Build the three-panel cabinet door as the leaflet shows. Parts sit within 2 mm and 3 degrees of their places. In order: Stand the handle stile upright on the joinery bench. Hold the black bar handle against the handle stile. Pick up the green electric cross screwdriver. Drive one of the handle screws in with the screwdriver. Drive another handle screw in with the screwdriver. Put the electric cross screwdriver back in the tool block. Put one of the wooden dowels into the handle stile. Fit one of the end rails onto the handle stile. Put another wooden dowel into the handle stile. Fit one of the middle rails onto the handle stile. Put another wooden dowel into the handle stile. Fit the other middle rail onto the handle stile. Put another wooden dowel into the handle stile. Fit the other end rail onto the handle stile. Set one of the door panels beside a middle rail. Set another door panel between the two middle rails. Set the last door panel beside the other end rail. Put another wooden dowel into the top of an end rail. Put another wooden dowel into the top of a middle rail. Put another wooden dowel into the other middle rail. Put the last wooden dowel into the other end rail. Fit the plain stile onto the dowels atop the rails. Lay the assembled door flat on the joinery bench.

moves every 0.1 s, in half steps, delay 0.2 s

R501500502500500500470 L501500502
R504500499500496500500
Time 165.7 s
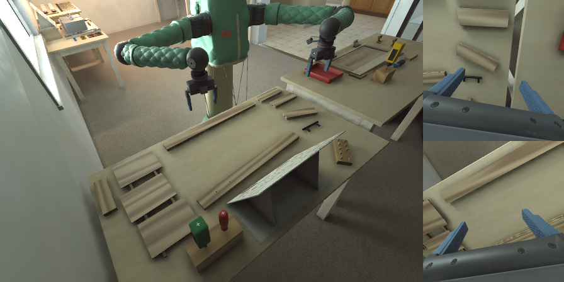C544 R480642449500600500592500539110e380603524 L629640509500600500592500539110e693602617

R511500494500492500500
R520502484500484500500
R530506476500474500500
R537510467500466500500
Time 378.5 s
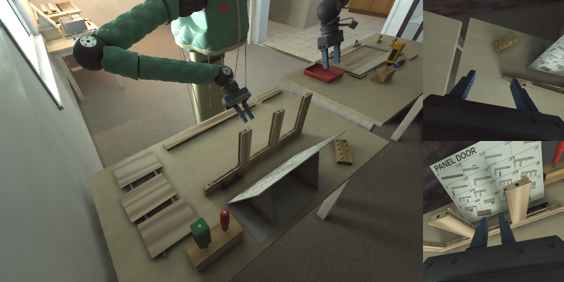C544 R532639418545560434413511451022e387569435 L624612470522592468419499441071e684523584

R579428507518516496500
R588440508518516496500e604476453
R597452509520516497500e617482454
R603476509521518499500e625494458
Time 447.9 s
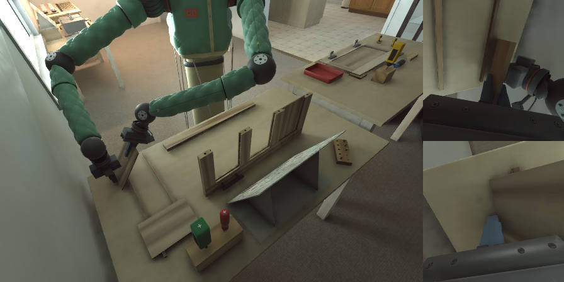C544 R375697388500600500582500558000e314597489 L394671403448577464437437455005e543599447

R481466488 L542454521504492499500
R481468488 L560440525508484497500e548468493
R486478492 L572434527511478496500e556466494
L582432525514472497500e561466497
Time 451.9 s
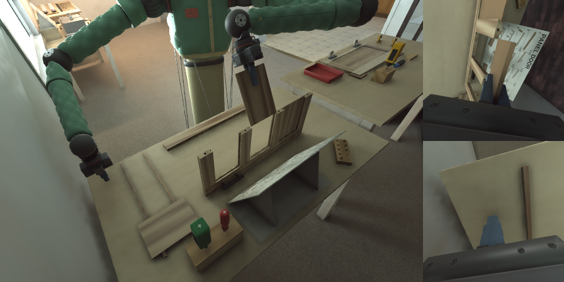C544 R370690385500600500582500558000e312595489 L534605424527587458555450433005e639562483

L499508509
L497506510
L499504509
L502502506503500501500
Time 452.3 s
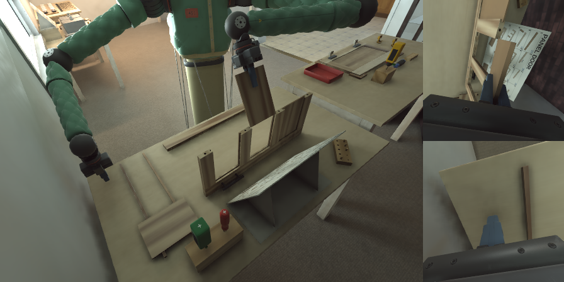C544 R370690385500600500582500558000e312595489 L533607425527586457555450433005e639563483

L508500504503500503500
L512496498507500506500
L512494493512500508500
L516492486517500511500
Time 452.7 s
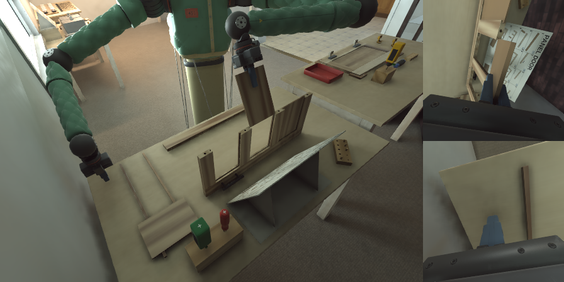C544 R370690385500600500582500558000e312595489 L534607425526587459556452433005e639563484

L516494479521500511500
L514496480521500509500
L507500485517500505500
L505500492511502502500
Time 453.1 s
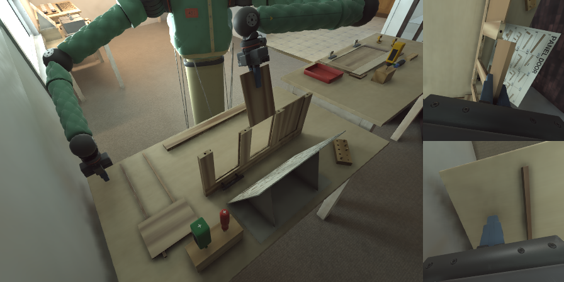C544 R370690385500600500582500558000e312595489 L536605421519594471559465427005e642563486

L505502496510504503500
L506504498508506504500
L506504498508506504500
L509502495510504505500
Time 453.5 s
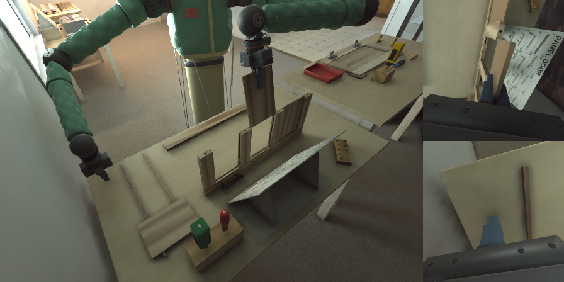C544 R370690385500600500582500558000e312595489 L537605419516596477559473424005e641563486

L510502492514502508500
L511502490514502510500
L513502484514502510500
L515504482514500510500
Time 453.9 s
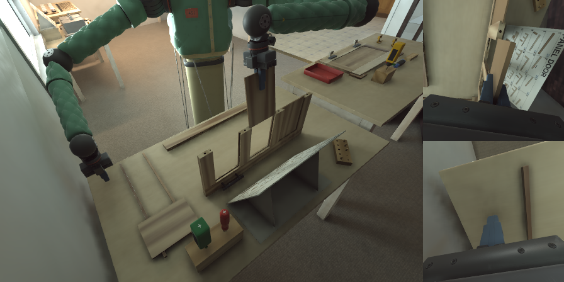C544 R370690385500600500582500558000e312595489 L538605417510598485558482421005e642563487

L515506482515498512500
L513508484514498510500
L512508487512500508500e497502497
L508506493507500506500
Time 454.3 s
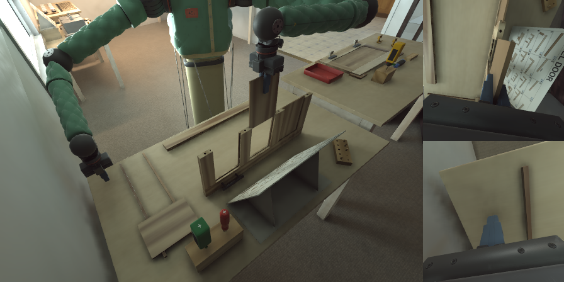C544 R370690385500600500582500558000e312595489 L541606413503600496560495420005e642565487

hold
hold
hold
L501506502
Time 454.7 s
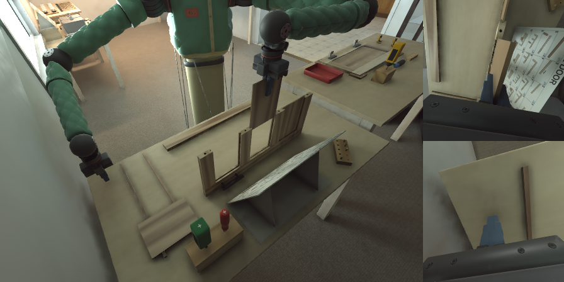C544 R370690385500600500582500558000e312594489 L542607411499600500560500420005e642565488

L501514502
L501528504
L501542504
L501558504
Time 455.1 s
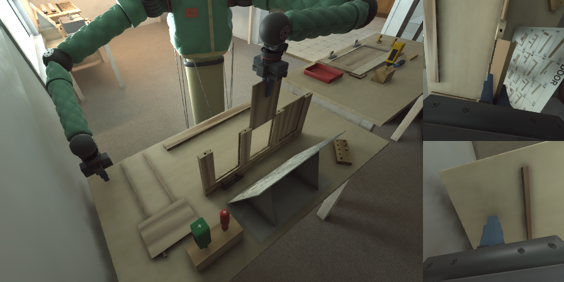C544 R370690385500600500582500558000e312594489 L542609411500600500560500420005e642566488

L501568502
L501576502
L501582502e494532500
L501582504e494530500
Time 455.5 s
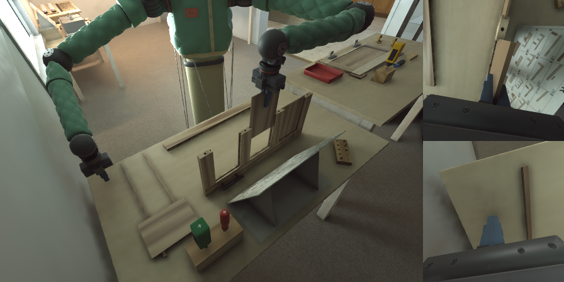C544 R370690385500600500582500558000e312594489 L542621411500600500560500420005e642571488

L501582504e491532499
L501580502e491532499
L501574502
L501560502
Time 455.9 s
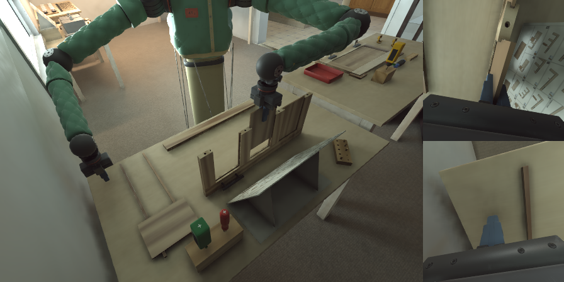C544 R370690385500600500582500558000e312594489 L542638412500600500560500420005e642577489

L501548502
L501530502
L501516502
L501506502
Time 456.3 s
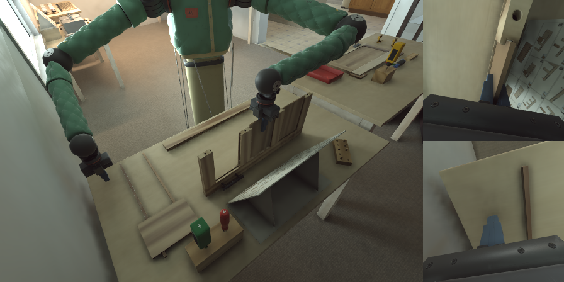C544 R370690385500600500582500558000e312594489 L542650411500600500560500420005e641583490

L500504504
L500504504
L501506502
L503506501
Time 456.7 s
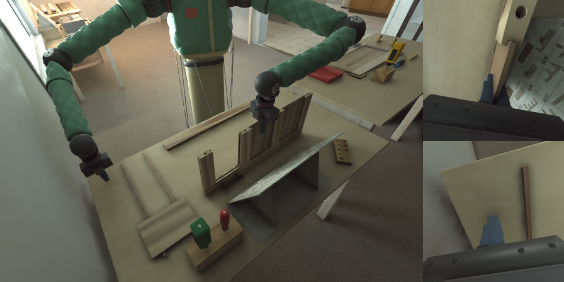C544 R370690385500600500582500558000e312594489 L542651412500600500560500420005e640584490

hold
hold
R513496495500500500540 L501504502500500500525
R527490486500500500540 L501502502
R549482471500500500540e532504458 L501492502
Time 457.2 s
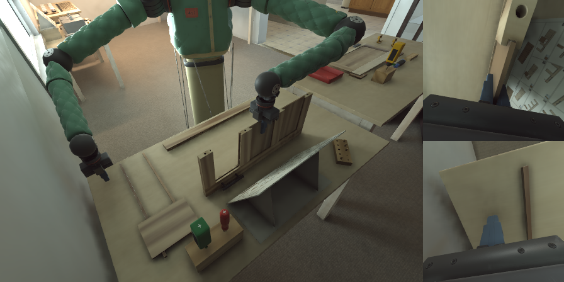C544 R370690385500600500582500558000e312594489 L542652411500600500560500420005e640584490

R568476458500500500540 L501476502
R583472448498500501540 L501452502
R591474445498500501535 L501434504
R591478445 L504418505
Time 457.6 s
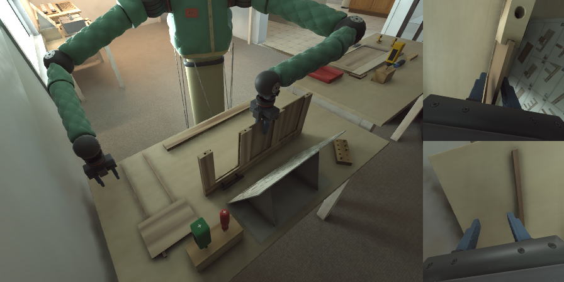C544 R378687379500600500582500558065e317595483 L542650411500600500560500420030e640584490

R592482444500500500500 L507410506e507458495
R592484444 L515404507
R592488444e582508433 L526406512
R591492445 L538418516
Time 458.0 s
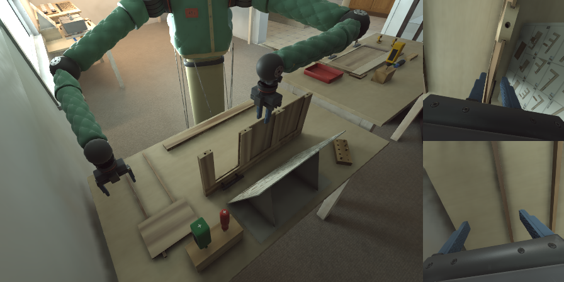C544 R397682367500600500582500558100e330598470 L543634412499600500560500420030e642577490

R592492444 L544430520
R592496444 L543454518
R594498442 L533470513499500498500
R592506443 L518490508
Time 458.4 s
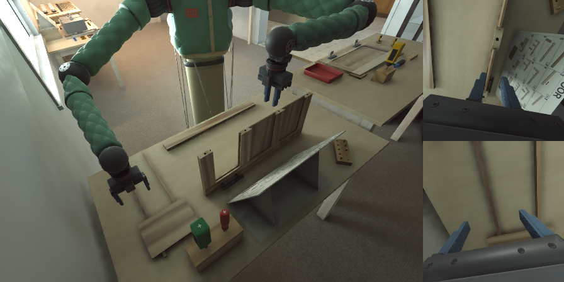C544 R416681356500600500582500558100e346600458 L549617414500600500560500420030e647569494

R588508444e610502446
R583510448 L500502504
R576510453
R556512467
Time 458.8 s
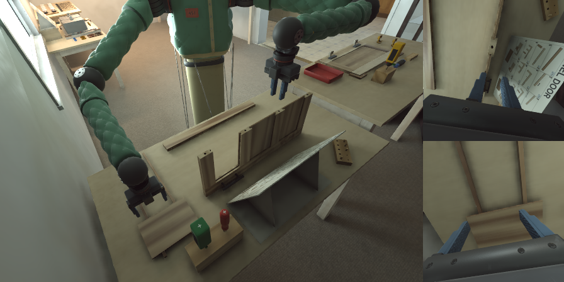C544 R435681343500600501582500558100e367602447 L554613416500600500560500420030e650567497

R537508478
R514506491
R504502499
hold
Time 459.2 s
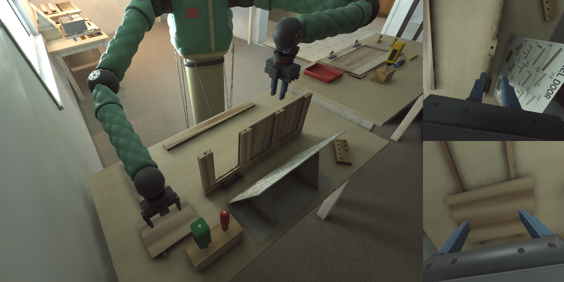C544 R447683335500600500582500558100e383602441 L554613416500600500560500420030e650567497

hold
hold
hold
R497500503 L496500501
hold
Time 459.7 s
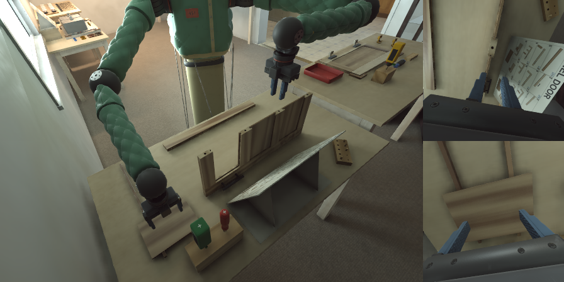C544 R448683335500600500582500558100e384602441 L554613416500600500560500420030e650567498

R496500501
hold
hold
R499500503
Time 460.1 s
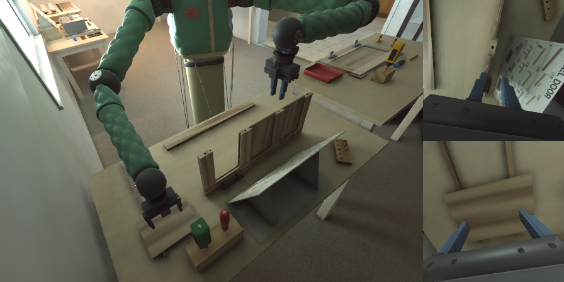C544 R448684335500600500582500558100e384602441 L554613416500600500560500420030e650567497

R499504503
R498512501
R499522496
R498534494
R500540494
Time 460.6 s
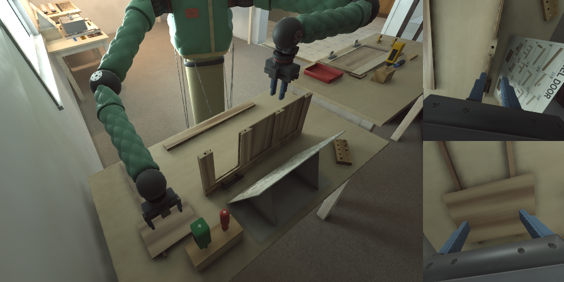C544 R448685334500600500582500558100e384603441 L554613416500600500560500420030e650567497

R499538496
R499528498
R498518501
R498510501
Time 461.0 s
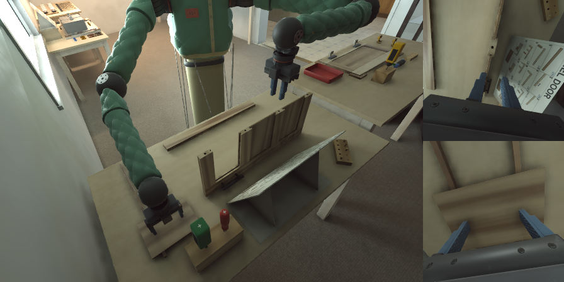C544 R448692333500600500582500558100e389606441 L554613416500600500560500420030e650567497

hold
hold
hold
R493506509
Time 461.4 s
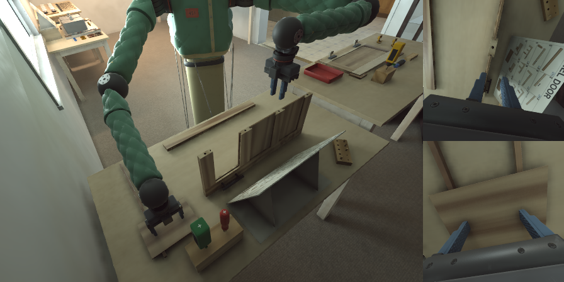C544 R448694333500600500582500558100e391607441 L554613416500600500560500420030e650567497

R486506520e484500504
R476506534
R473506542
R473506538
R482506526
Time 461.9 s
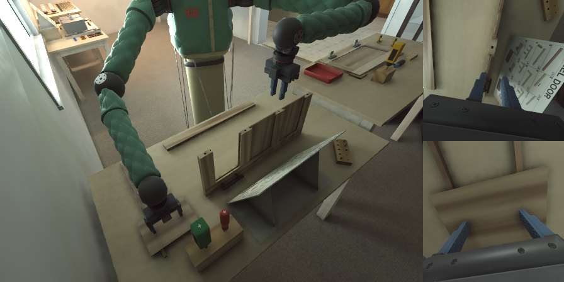C544 R446694336500600500582500558100e385606442 L554613416500600500560500420030e650567497

R491506516
hold
hold
R490506514
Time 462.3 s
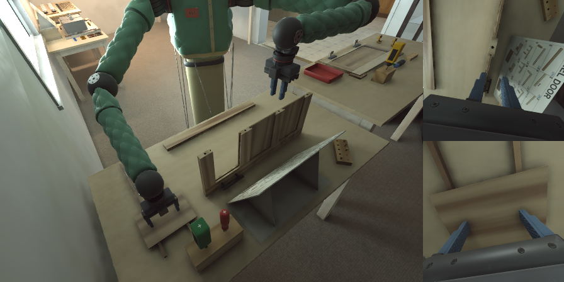C544 R443694341500600500582500558100e378607445 L554613416500600500560500420030e650567497

R484506525
R472506540
R466506551
R458506560
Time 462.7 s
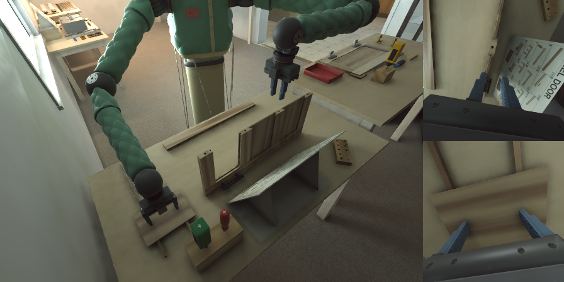C544 R441694343500600500582500558100e375607446 L554613416500600500560500420030e649567497

R458506565e435500531
R455506568e433496533
R456506565
R458506565
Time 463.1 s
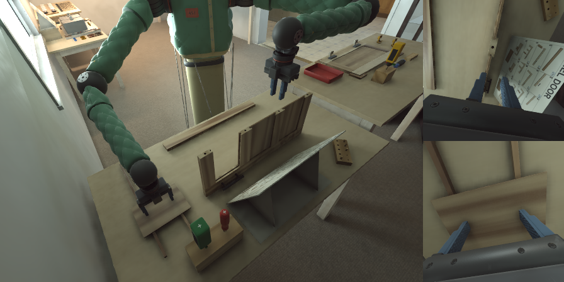C544 R434694354500600500582500558100e361608452 L554613416500600500560500420030e650567497

R458506565
R458506567
R457506567
R458506565
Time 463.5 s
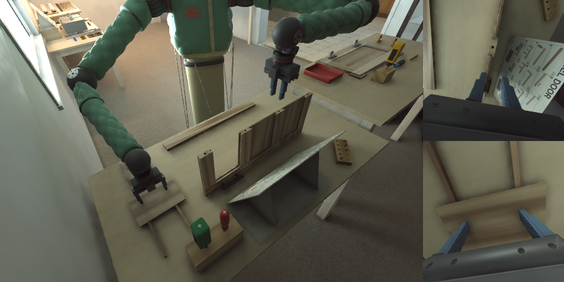C544 R426694367500600500582500558100e347607460 L554613416500600500560500420030e650567497

R462506559e453490534
R472506545
R481506530
R491506516
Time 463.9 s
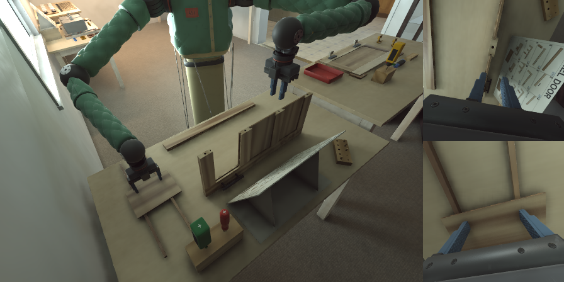C544 R419694378500600500582500558100e335606469 L554613416500600500560500420030e649567497

hold
hold
R500498500
R500490500
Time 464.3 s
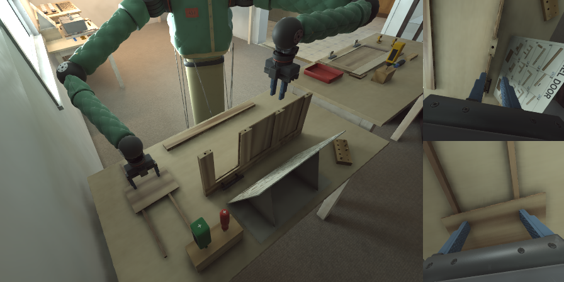C544 R415694383500600500582500558100e332605472 L554613416500600500560500420030e649567497

R500476500
R501466502
R501468502
R501480502
R500490500
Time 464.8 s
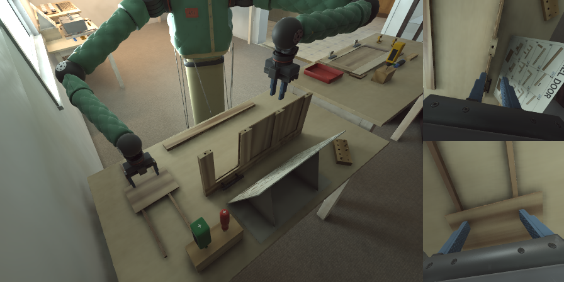C544 R415690383500600500582500558100e331603472 L554613416500600500560500420030e649567497

hold
hold
hold
hold
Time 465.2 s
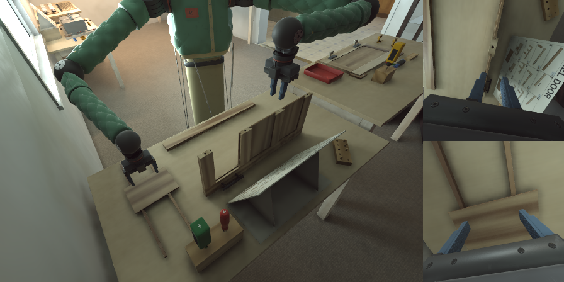C544 R415687383500600500582500558100e330602472 L554613416500600500560500420030e649567497

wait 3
R489494493500500500460 L485506499500506500504
R472488483500500500460 L467512497500512500500
R446484464500500500460 L440522494500522500500
R426484451500500500460 L419532494500530500500e453514443
R417492443500500500460 L405540490500534500500
R420504444500500500465e504490492 L400546490500538500500
